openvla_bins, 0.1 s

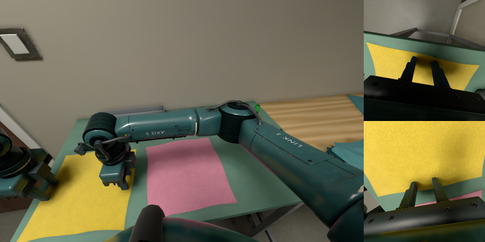R -171 178 449, -1 76 65, -11 -65 75, 36. L -386 198 426, 1 75 66, -10 -66 75, 36. Base. Head -10 41. Camera 446, 0 -75 -66

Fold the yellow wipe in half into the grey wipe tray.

128 129 128 128 128 128 83 128 129 128 128 128 128 83 128 128 128 128 128
